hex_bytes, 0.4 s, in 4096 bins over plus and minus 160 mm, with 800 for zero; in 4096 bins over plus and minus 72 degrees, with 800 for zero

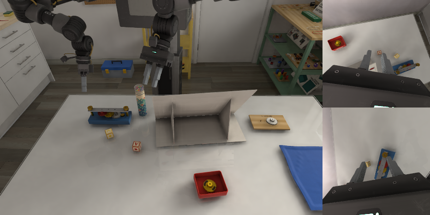R -403 554 818, -12 90 -41, -36 35 86, 60. L -62 413 627, -31 81 -50, -85 0 53, 29. Base. Camera 758, -3 65 76, 100 5 0

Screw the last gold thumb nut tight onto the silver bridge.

8227D37538798795F0753800800800800800800BBF800800800
